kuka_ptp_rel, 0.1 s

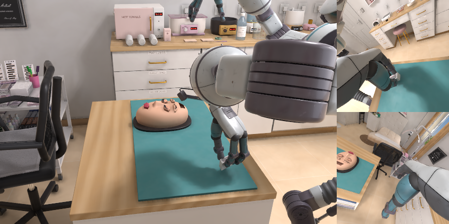R joints 36 81 49 112 88 -104 15, 515 -587 1158, 0 0 -100, 100 0 0, 119, tips 21 -14 152, 30 130 154, 6 130 155. L joints 145 31 -112 121 119 -102 -146, 517 118 861, 0 0 -100, 64 -77 0, 13, tips 21 -40 153, 31 -73 155, 6 -74 154. Torso joints 283. Base. Camera 678 849 1371, 1 -90 -44, -100 -1 0

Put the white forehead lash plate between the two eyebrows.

R: PTP_REL {A1 -0.04, A2 -0.10, A3 0.00, A4 0.12, A5 -0.07, A6 -0.02, A7 0.03}
L: PTP_REL {A1 0.05, A2 -0.32, A3 -0.01, A4 -2.05, A5 3.15, A6 2.00, A7 4.96}
L: GRIP(0.0)
SET_torso({t1 1.1})
